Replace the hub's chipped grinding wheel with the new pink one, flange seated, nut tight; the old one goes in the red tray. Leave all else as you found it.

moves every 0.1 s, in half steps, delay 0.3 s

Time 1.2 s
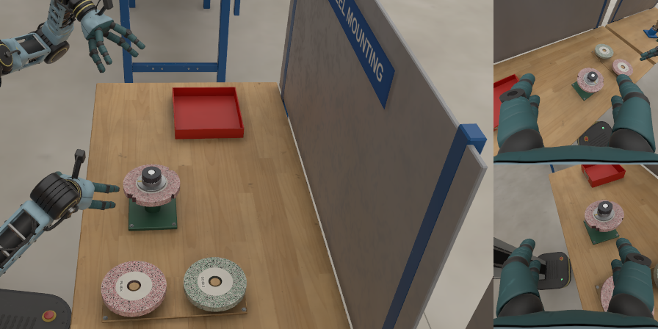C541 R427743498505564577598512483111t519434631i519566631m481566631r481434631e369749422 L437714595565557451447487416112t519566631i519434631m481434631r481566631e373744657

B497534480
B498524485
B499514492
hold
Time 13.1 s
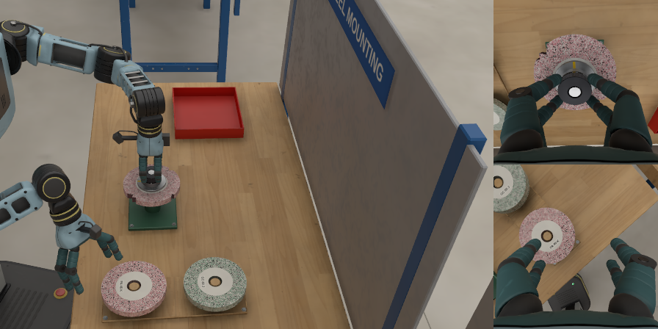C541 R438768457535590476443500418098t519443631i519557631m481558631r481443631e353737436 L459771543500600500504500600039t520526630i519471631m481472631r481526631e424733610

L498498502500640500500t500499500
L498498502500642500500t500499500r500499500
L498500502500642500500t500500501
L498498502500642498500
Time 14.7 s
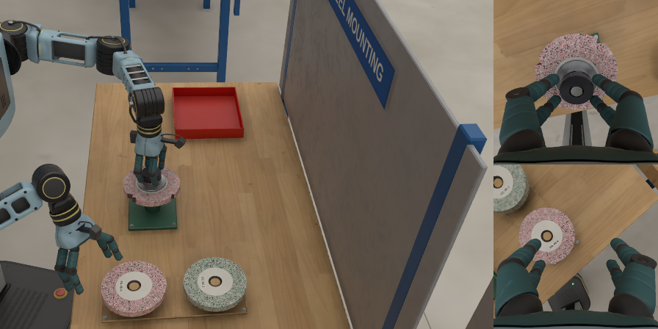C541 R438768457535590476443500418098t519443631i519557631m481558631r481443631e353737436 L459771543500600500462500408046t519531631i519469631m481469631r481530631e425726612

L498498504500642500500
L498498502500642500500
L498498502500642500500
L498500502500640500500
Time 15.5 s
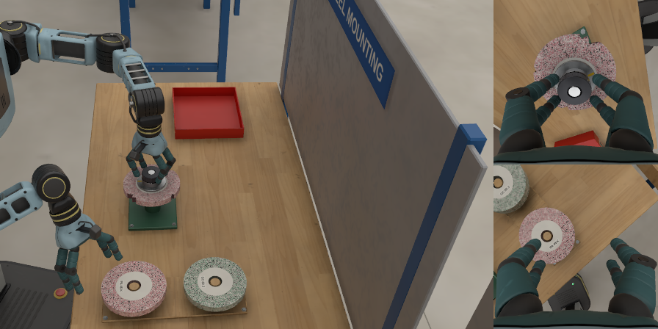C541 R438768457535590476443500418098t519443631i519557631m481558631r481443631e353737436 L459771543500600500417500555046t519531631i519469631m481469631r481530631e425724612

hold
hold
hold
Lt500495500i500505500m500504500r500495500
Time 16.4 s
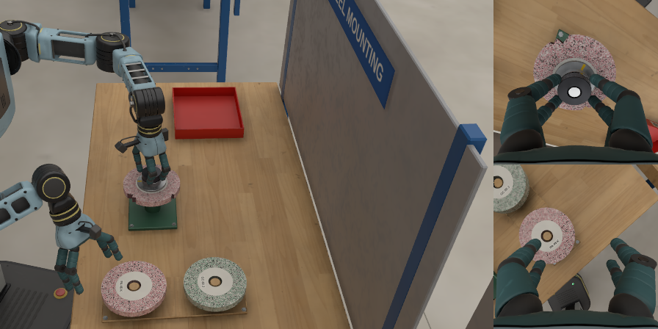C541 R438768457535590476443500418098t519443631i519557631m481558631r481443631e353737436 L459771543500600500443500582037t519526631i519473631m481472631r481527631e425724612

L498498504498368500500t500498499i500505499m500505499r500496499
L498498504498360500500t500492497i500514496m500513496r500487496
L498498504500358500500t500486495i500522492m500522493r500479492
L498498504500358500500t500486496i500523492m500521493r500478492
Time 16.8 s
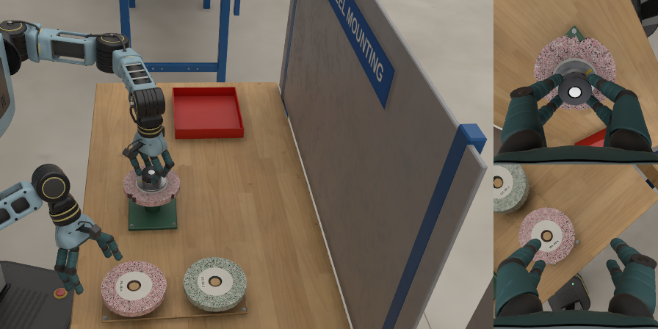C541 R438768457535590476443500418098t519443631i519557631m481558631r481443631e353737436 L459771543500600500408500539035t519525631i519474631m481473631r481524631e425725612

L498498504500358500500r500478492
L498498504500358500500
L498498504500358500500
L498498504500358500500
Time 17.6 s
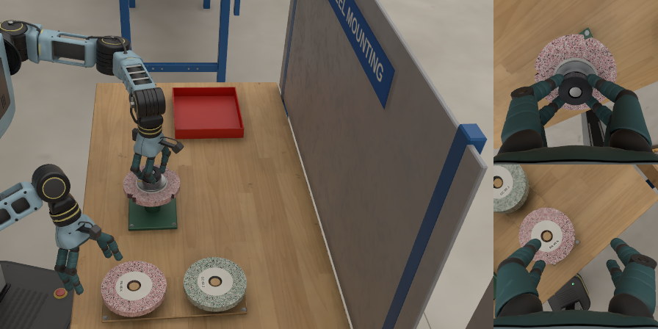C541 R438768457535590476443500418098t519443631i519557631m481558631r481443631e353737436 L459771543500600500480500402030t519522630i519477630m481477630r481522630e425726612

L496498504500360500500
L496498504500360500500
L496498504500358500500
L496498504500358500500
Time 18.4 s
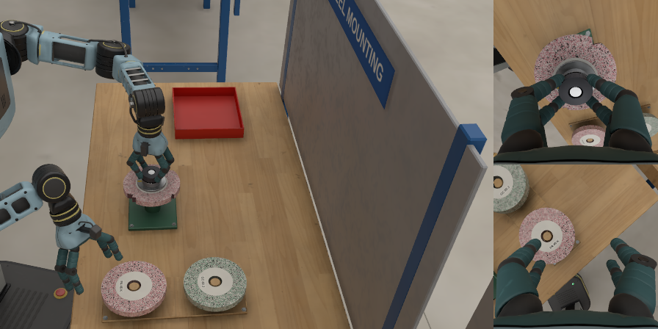C541 R438768457535591476443500418098t519443631i519557631m481558631r481443631e353737436 L459771543501600500600499499029t519522630i519477630m481477630r481523631e425729611

L496498504498358500500
L496498504498358500500
L496498504500358502500
L496498504498366502500
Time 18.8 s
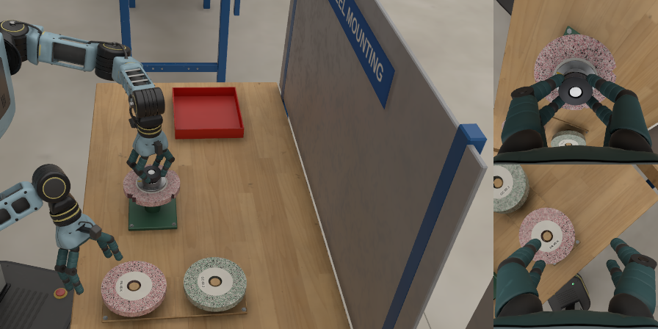C541 R438768457535590476443500418098t519443631i519557631m481558631r481443631e353737436 L459771543501600500564500577029t519522630i519477630m481477630r481523631e425731611

L496498504498408500500
L496498504500454500500
hold
L496498502500498500500
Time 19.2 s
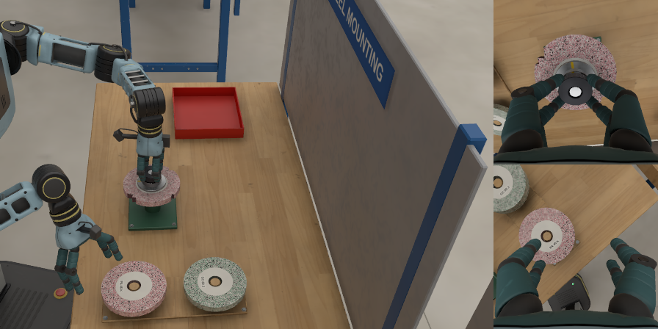C541 R438768457535591476443500418098t519443631i519557631m481558631r481443631e353737436 L459771543500600500490500599029t519522630i519476630m481477630r481522631e424732610

hold
Lt499490497i500517495m500515496r500483494
Lt500497499i500506499m500505499r500494499
L496498504500504500500t500501500i500499500m500499500r500501500
L496498502500516500500t500503500i500497500m500497500r500503500
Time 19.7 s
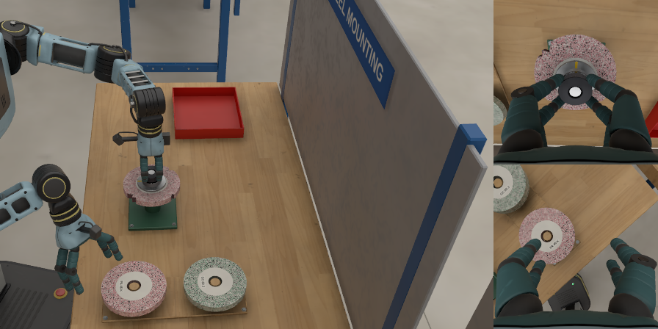C541 R438768457535590476443500418098t519443631i519557631m481558631r481443631e353737436 L459771543500600500483500599030t519522630i519476631m481476630r481522631e424732610

L496498502500534500500t500505500i500496500m500496500r500505500
L496498502500572500500t500507501i500495500m500494500r500507500
L498498504500608500500t500506501m500494500r500507500
L498500504500632500500i500498500m500497500r500504500
L500500502500640500500m500500501r500501500
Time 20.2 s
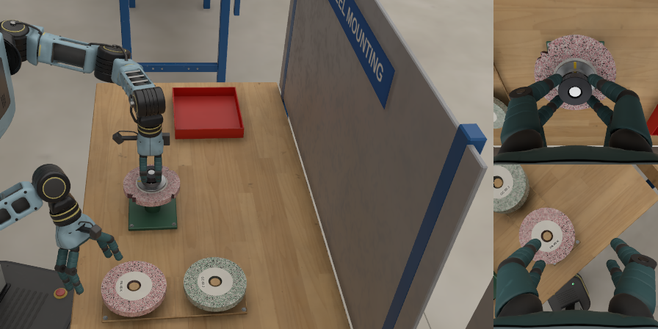C541 R438768457535590476443500418098t519443631i519557631m481558631r481443631e353737436 L459771543500600500497500600038t519526630i519472631m481472631r481526631e424732610

L498500502500642500500
L498498502500642500500m500501500
L498498502500642498500t499500500
L498498504500642498500e500498502
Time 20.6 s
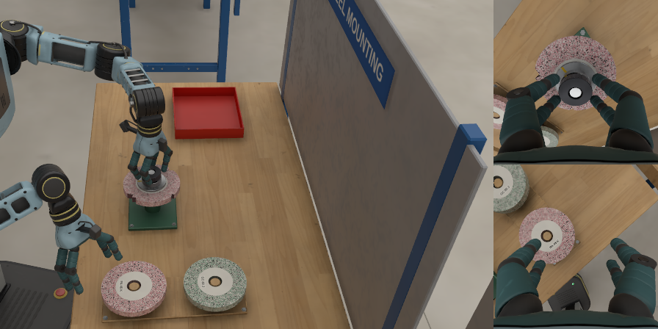C541 R438768457535590476443500418098t519443631i519557631m481558631r481443631e353737436 L459771543500600500570500572045t519531631i519470631m481469631r481531631e425730611

L498498504500642500500
L498498502500640500500
L498500502500640500500
L498500502500642500500
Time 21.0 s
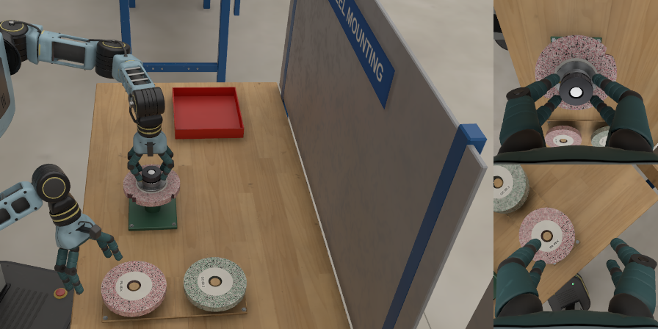C541 R438768457535590476443500418098t519443631i519557631m481558631r481443631e353737436 L459771543501600500600499491045t518531631i519470631m481470631r481531631e425729611

L498498504500642500500
L498498502500642500500
L498498502500642500500
L498500502500642498500
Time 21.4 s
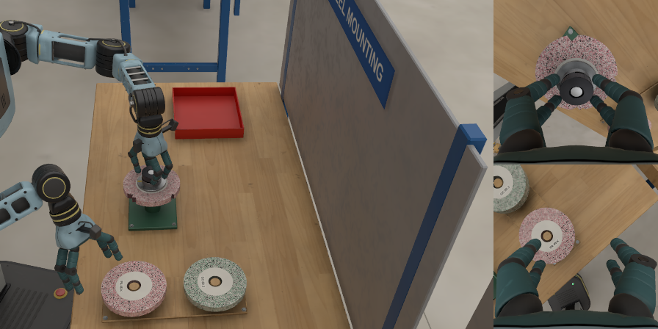C541 R438768457535590476443500418098t519443631i519557631m481558631r481443631e353737436 L459771543500600500557500418045t518531631i519470631m481470631r481531631e425727611

L498498502500642500500
L498498504500640500500
L498498504500640500500
L498500504500642500500
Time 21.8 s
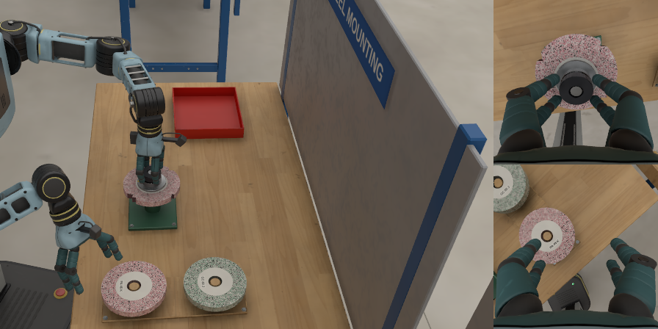C541 R438768457535590476443500418098t519443631i519557631m481558631r481443631e353737436 L459771543500600500472500404045t518531631i519470631m481470631r481531631e425726612

L498500502500642500500
L498498502500642500500
L498498502500642500500
L498498502500642500500
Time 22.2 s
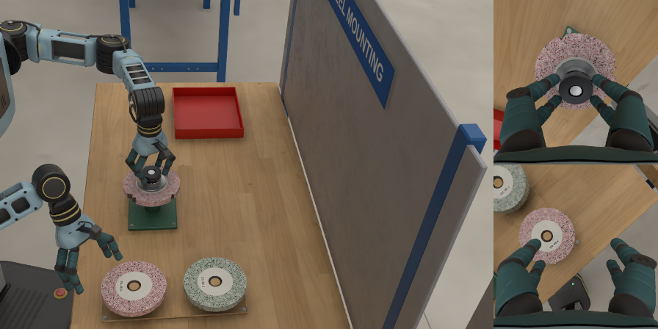C541 R438768457535590476443500418098t519443631i519557631m481558631r481443631e353737436 L459771543500600500408500461045t518531631i519470631m481470631r481531631e425725612

L498500502500642500500
L498500504500632500500
L498498504500592500500
L498498502500546500500
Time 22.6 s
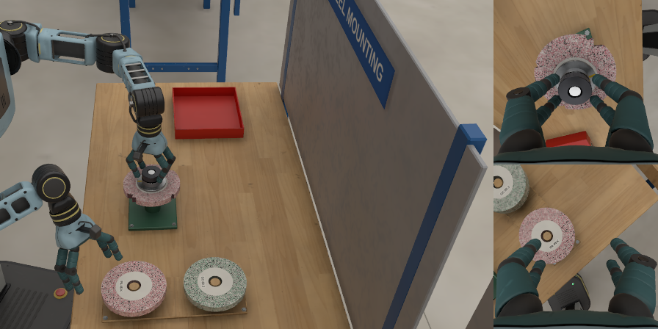C541 R438768457535590476443500418098t519443631i519557631m481558631r481443631e353737436 L459771543500600500411500546045t518531631i519470631m481470631r481531631e425724612

hold
hold
hold
Lt500495500i500505500m500505500r500495500
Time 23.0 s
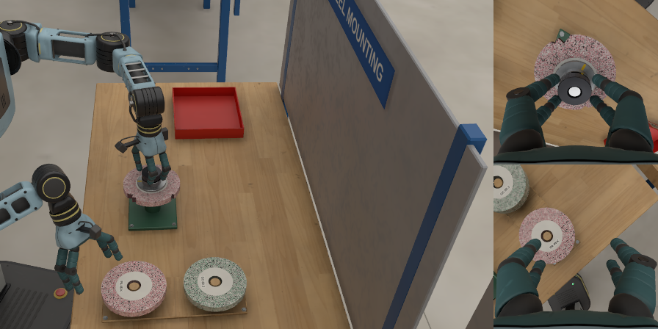C541 R438768457535590476443500418098t519443631i519557631m481558631r481443631e353737436 L459771543500600500446500584045t518531631i519470631m481470631r481531631e425724612

L498500504500496500500
L498500504500486500500t500495500r500495500
L498498504500468500500t500495500i500505500m500501500r500495500
L498498504500428500500t500495500i500501500m500499500r500495500
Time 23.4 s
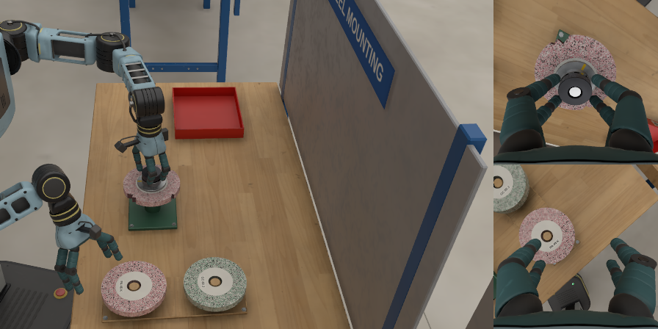C541 R438768457535590476443500418098t519443631i519557631m481558631r481443631e353737436 L459771543500600500446500584039t518528631i519472631m481472631r481528631e425724612

L498498504500392500500t500497500i500499500r500495500
L498498504498368500500t500497499i500506499m500507499r500495499
L500498504498360500500t500491497i500516496m500517496r500487496e500512496
L500500504500358500500t500486495i500525491m500523493r500480492
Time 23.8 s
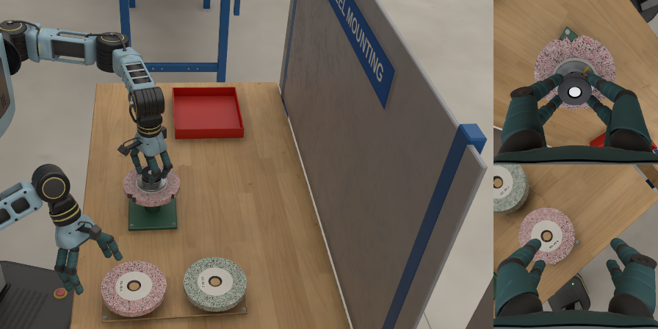C541 R438768457535590476443500418098t519443631i519557631m481558631r481443631e353737436 L459771543500600500418500558034t518523632i519474631m481472631r481524631e425724612

L498498504500358500500t500485495i500525491m500522493r500478492
L498498504500358500500t500486495m500520493
L498498506500358500500i500523492r500479492
L498498506500358500500i500522492
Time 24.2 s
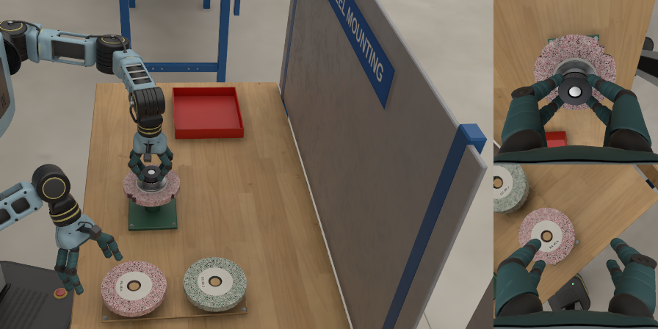C541 R438768457535591476443500418098t519443631i519557631m481558631r481443631e353737436 L459771543500600500403500474030t519522631i519476631m481476631r481522631e425725612

L498498506500358500500
L496498506500358500500
L496498506500358500500
L496498506500358500500
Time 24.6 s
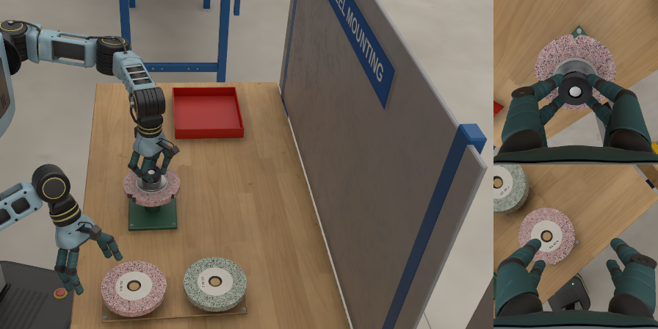C541 R438768457535591476443500418098t519443631i519557631m481558631r481443631e353737436 L459771543500600500459500409029t519522631i519476631m481476630r481522631e425726612

L496498506500358500500
L496498506500358500500
L496498506500358500500
L496498506500358500500
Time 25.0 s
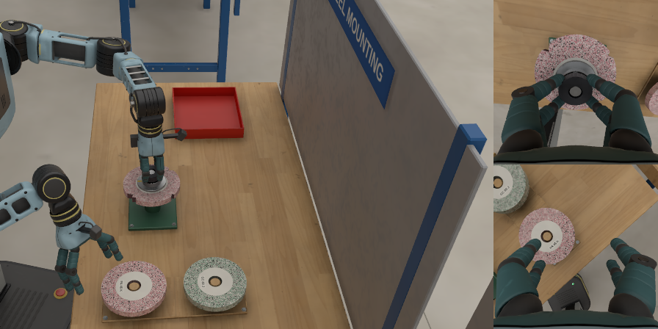C541 R438768457535591476443500418098t519443631i519557631m481558631r481443631e353737436 L459771543500600500545500410029t519522631i519477631m481477630r481523631e425727612

L496498504500358500500
L496498504500358500500e498514492
L496498504500358500500
L496498504500358502500
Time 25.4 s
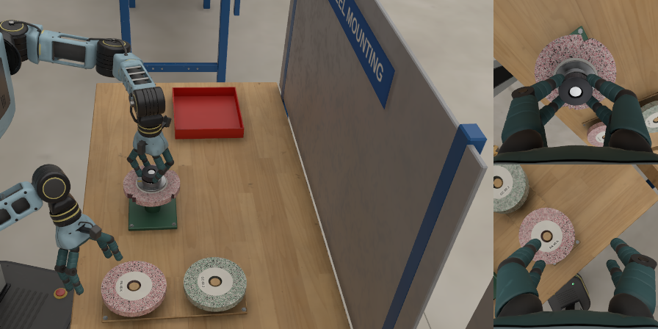C541 R438768457535591476443500418098t519443631i519557631m481558631r481443631e353737436 L459771543500600500598500478029t519522631i519477631m481477630r481523631e425728612

L496498504500358502500
L496498504500358500500
L496498504500358500500
L496498504500358500500
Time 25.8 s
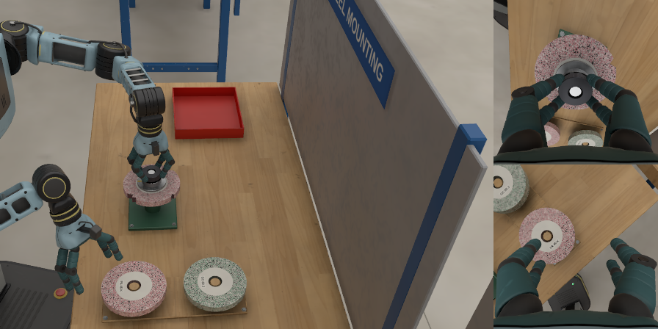C541 R438768457535590476443500418098t519443631i519557631m481558631r481443631e353737436 L459771543500600500579500561029t519522630i519477631m481477630r481523631e425730611

L496498504500366500500
L496498504500408500500
L496498504500454500500
hold
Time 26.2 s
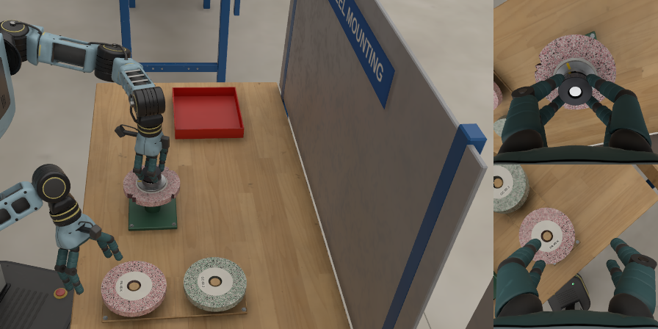C541 R438768457535590476443500418098t519443631i519557631m481558631r481443631e353737436 L459771543500600500503500600029t519522630i519477631m481476630r481522631e424732610

hold
hold
Lt499490497i501517495m501514496r501483494
L496498504500504500500t500497499i500506499m500505499r500494499
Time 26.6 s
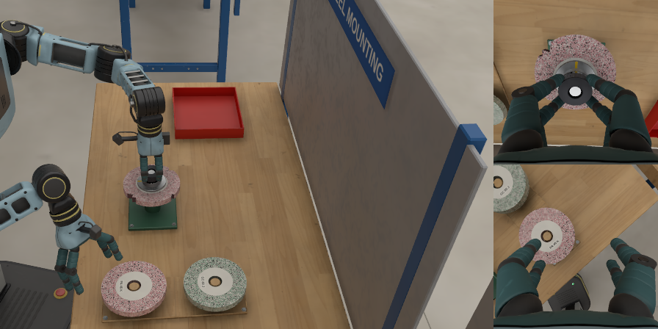C541 R438768457535590476443500418098t519443631i519557631m481558631r481443631e353737436 L459771543500600500483500599029t519522630i519477631m481476630r481522631e424732610

L496498504500516500500t500501500i500499500m500499500r500501500
L496498504500534500500t500503500i500497500m500497500r500503500
L496498502500572500500t500505500i500496500m500496500r500505500
L496498502500610500500t500508500i500495500m500494500r500507500
L498498502500634500500m500494500
L498500502500640500500t500503500i500498500m500498500
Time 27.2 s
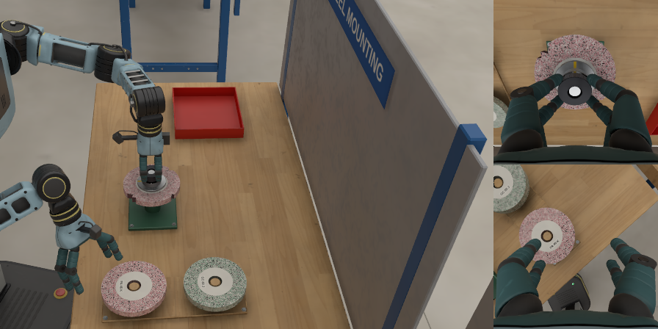C541 R438768457535590476443500418098t519443631i519557631m481558631r481443631e353737436 L459770543500600500496500600035t519524630i519473631m481473631r481525631e424732610

L500500504500640500500
L498498504500642500500
L498498502500642500500
L498498502500642500500
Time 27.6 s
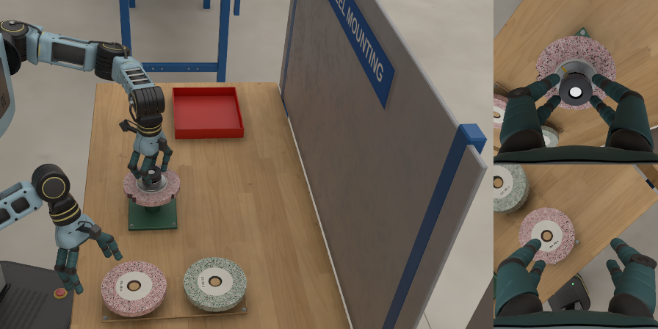C541 R438768457535590476443500418098t519443631i519557631m481558631r481443631e353737436 L459771543500600500569500572045t519531630i519470631m481468631r481530631e425730611

L498498502500642500500
L498498502500642498500
L498500504500642498500
L498500504500642500500
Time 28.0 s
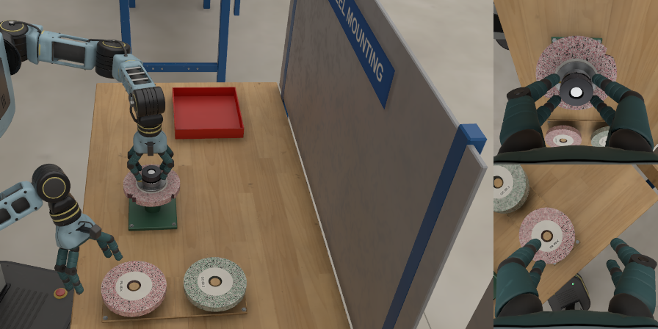C541 R438768457535590476443500418098t519443631i519557631m481558631r481443631e353737436 L459770543500600500600500492045t519530630i519470631m481469631r481531631e425728611

L498498502500642500500
L498498502500642500500
L498498502500642500500
L498498502500640500500
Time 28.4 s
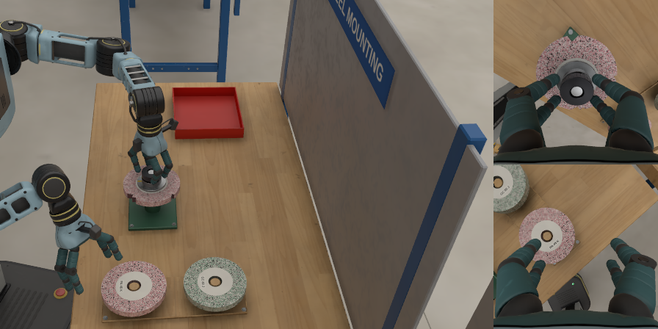C541 R438768457535590476443500418098t519443631i519557631m481558631r481443631e353737436 L459771544500600500557500418045t519530630i519470631m481469631r481531631e425726612

L498500502500640500500
L498500504500642500500
L498500504500642500500
L498498502500642500500
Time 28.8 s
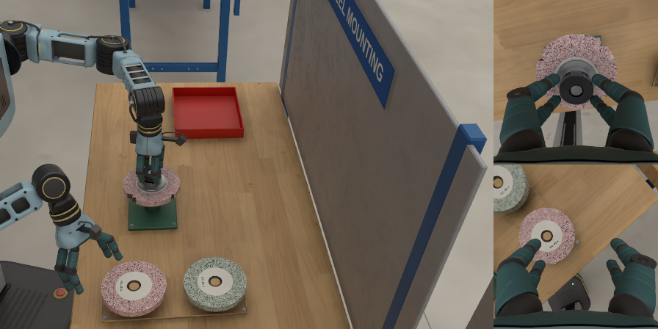C541 R438768457535590476443500418098t519443631i519557631m481558631r481443631e353737436 L459770543500600500473500404045t519530630i519470631m481469631r481531631e425725612

L498498502500642500500
L498498502500642500500
L498498504500642500500
L498500504500642500500
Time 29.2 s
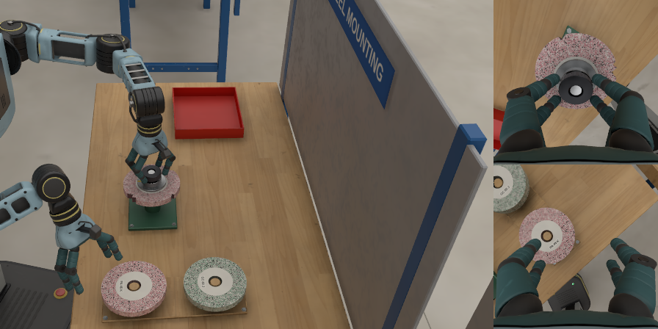C541 R438768457535590476443500418098t519443631i519557631m481558631r481443631e353737436 L459770543500600500408500460045t519530630i519470631m481469631r481531631e425724612

L498500504500640500500
L498500502500632500500
L498498502500592500500
L498498502500546500500
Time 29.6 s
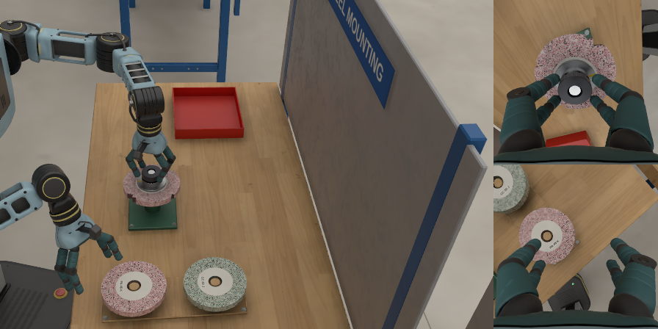C541 R438768457535590476443500418098t519443631i519557631m481558631r481443631e353737436 L459771543501600500411500546045t519530630i519470631m481469631r481531631e425724612

hold
hold
L498498502500500500500
hold
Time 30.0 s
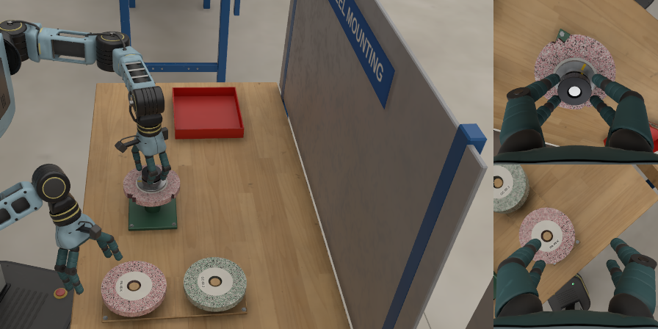C541 R438768457535590476443500418098t519443631i519557631m481558631r481443631e353737436 L459770543500600500446500584045t519530630i519470631m481469631r481531631e425723612

Lt500496500i500505500m500505500r500495500
hold
L498500502500496500500t500496500i500505500
L498500504500486500500t500496500i500505500m500505500r500495500
L498500504500468500500t500496501i500501500r500495500
L498498504500430500500t500496501m500499500r500495500e498508498
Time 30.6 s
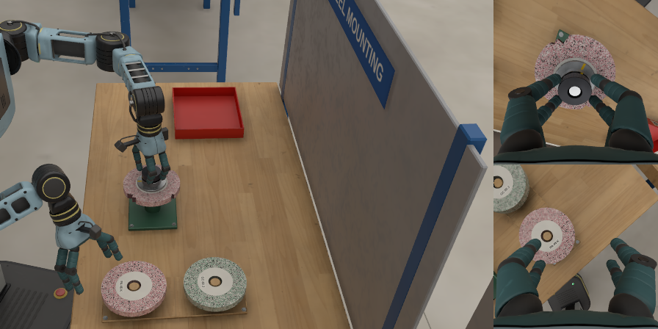C541 R438768457535590476443500418098t519443631i519557631m481558631r481443631e353737436 L459770543500600500446500584038t519527631i519473631m481472631r481527631e425723612

L498498504500392500500t500496500i500499500m500499500r500501500
L498500504498368500500t500497499i500506499m500506499r500495499
L500500504500360500500t500493497i500516496m500516496r500487496
L500498504500358500500t500488495i500524491m500524492r500478492
